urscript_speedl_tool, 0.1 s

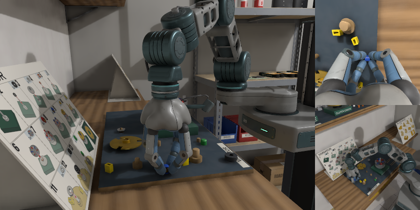R 14 260 490, 0 100 0, -60 0 -80, 16, tips 0 -18 157, 17 0 157, 0 17 157, -18 0 158. Base. Camera 1154, -1 24 97, 100 2 0

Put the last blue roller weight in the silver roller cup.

speedl(in_tool([0.000, -0.004, -0.069, 0.00, 0.00, 0.00]), a=5)
rq_move(253)
set_thumb([0.000, 0.000, 0.000])
set_index([0.000, 0.000, 0.000])
set_middle([0.000, 0.000, 0.000])
set_ring([0.000, 0.000, 0.000])
set_base([0.000, 0.000, 0.00])
